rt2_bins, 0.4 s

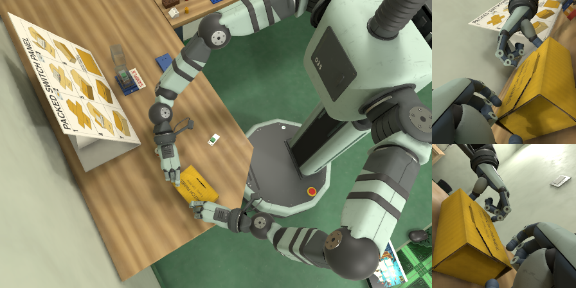R 560 81 37, 5 49 -87, 10 87 49, 28, tips 13 11 90, 13 68 92, 5 36 63, -9 34 55. L 519 193 30, 42 -27 -87, -72 48 -50, 28, tips 13 -12 90, 13 -68 92, 5 -37 63, -8 -34 56. Base. Camera 568 332 947, -16 -33 -93, -95 31 5

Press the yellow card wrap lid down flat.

0 128 125 134 128 128 128 167 128 128 128 128 128 128 128 128 128 128 128 128 129 128 134 126 126 129 173 128 128 128 128 130 127 128 128 128 128 128 128 128 128 128
